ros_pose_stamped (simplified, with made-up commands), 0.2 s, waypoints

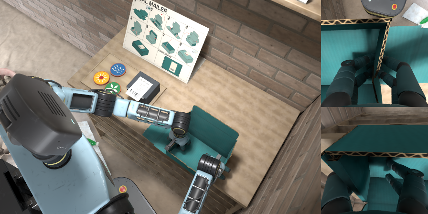R 498 -189 826, 38 2 -92, -24 97 -8, 49, tips 19 -34 131, 19 32 130, -19 33 131, -19 -34 131. L 443 -7 815, 1 0 -100, -20 98 0, 0, tips 18 9 128, 19 -4 128, -19 -6 128, -19 7 128. Base. Camera 117 -311 1989, 28 38 -88, 79 -61 -1
right_pose: {position: {x: 0.4975, y: -0.1889, z: 0.8263}, orientation: {x: -0.125, y: 0.973, z: -0.015, w: 0.195}}
right_gripper: {position: 0.0495}
right_thumb: {thumb_x: 0.0185, thumb_y: -0.0341, thumb_z: 0.1314}
right_index: {index_x: 0.0186, index_y: 0.0316, index_z: 0.1296}
right_middle: {middle_x: -0.0186, middle_y: 0.0334, middle_z: 0.1311}
right_ring: {ring_x: -0.0186, ring_y: -0.0343, ring_z: 0.1309}
left_pose: {position: {x: 0.4428, y: -0.0070, z: 0.8148}, orientation: {x: -0.102, y: 0.995, z: -0.001, w: 0.005}}
left_gripper: {position: 0.0000}
left_thumb: {thumb_x: 0.0181, thumb_y: 0.0087, thumb_z: 0.1278}
left_index: {index_x: 0.0186, index_y: -0.0038, index_z: 0.1278}
left_middle: {middle_x: -0.0186, middle_y: -0.0057, middle_z: 0.1281}
left_ring: {ring_x: -0.0186, ring_y: 0.0072, ring_z: 0.1283}
base: {forward: 0.0000, left: 0.0000, turn_left: 0.000}

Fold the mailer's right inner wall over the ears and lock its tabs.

right_pose: {position: {x: 0.4978, y: -0.1904, z: 0.8222}, orientation: {x: -0.127, y: 0.972, z: -0.023, w: 0.195}}
right_gripper: {position: 0.0542}
right_thumb: {thumb_x: 0.0185, thumb_y: -0.0343, thumb_z: 0.1314}
right_index: {index_x: 0.0186, index_y: 0.0356, index_z: 0.1326}
right_middle: {middle_x: -0.0186, middle_y: 0.0338, middle_z: 0.1312}
right_ring: {ring_x: -0.0186, ring_y: -0.0337, ring_z: 0.1311}
left_pose: {position: {x: 0.4416, y: -0.0065, z: 0.8047}, orientation: {x: -0.100, y: 0.995, z: -0.002, w: 0.001}}
left_thumb: {thumb_x: 0.0184, thumb_y: -0.0098, thumb_z: 0.1180}
left_index: {index_x: 0.0186, index_y: 0.0234, index_z: 0.1083}
left_middle: {middle_x: -0.0186, middle_y: 0.0235, middle_z: 0.1079}
left_ring: {ring_x: -0.0186, ring_y: -0.0234, ring_z: 0.1078}
